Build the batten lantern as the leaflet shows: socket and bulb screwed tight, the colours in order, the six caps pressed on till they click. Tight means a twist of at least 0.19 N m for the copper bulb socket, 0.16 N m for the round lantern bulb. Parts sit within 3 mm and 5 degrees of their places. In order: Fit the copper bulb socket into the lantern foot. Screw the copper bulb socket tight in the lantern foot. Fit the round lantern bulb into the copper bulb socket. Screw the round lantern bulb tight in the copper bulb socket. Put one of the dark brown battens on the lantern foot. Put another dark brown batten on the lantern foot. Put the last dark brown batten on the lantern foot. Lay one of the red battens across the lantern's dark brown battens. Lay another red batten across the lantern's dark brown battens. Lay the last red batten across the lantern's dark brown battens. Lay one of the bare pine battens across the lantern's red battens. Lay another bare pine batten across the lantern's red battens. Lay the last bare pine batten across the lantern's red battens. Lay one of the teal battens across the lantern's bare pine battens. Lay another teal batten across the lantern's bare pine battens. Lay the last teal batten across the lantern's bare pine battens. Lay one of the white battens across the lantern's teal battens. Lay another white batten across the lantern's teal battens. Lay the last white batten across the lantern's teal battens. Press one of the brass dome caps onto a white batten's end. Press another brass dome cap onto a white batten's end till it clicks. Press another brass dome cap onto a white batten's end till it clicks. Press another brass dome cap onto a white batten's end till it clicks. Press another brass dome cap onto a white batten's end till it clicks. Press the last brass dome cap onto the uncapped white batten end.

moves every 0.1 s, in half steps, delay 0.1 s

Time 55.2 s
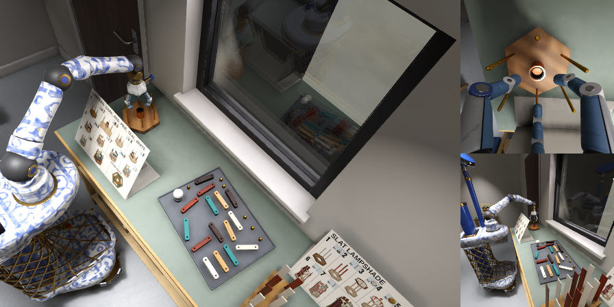C557 R436821514500600500529500404064t500461647i534520647m464522646e380734460

R575476433498440499500
R589500420500430500500
R590508416500426500500
R587510413501426498500
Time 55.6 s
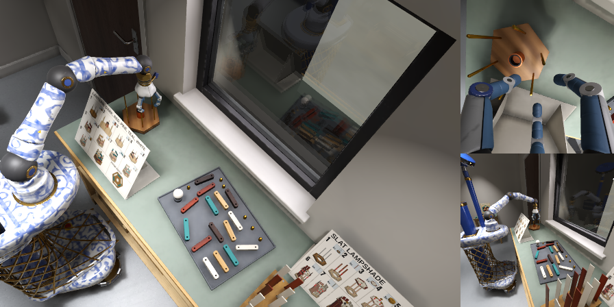C557 R450813501500600500564500423063t500461647i534520647m465520647e388729453

R587510411501426498500
R584510408500426500500
R580512407500426500500
R578512407499426498500
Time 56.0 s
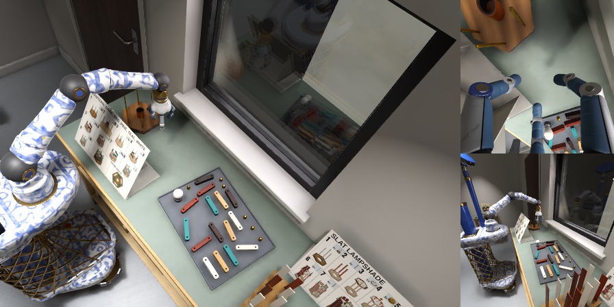C557 R469816481500600500595501470063t500461647i534520647m466520647e401729443

R577512404499426498500
R571514401501426498500
R566514397500426500500
R557512393498424499500
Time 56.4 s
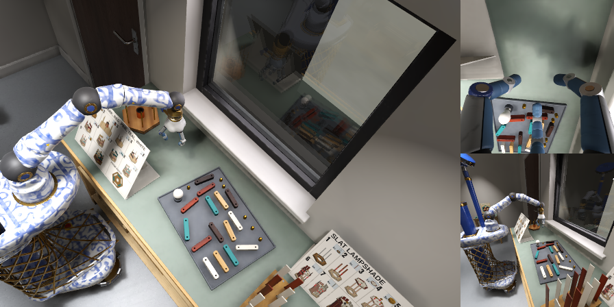C557 R486819460500600500597500526063t500461647i534520647m466520647e413731431

R550514389501424498500
R536514385501426498500
R524512382499426498500
R504512381498424499500
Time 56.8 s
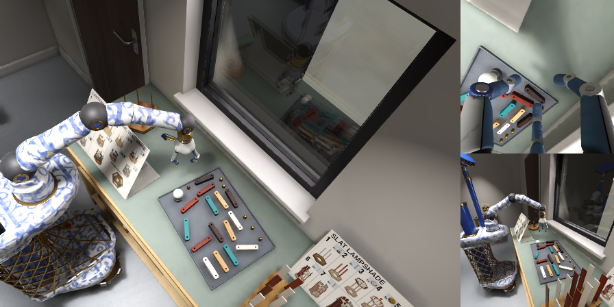C557 R496822435500600501567500574063t500461647i534520647m466520647e421732417

R485514382498424499500
R475522396500432500500
R472530416500446500500
R482532450498468499500
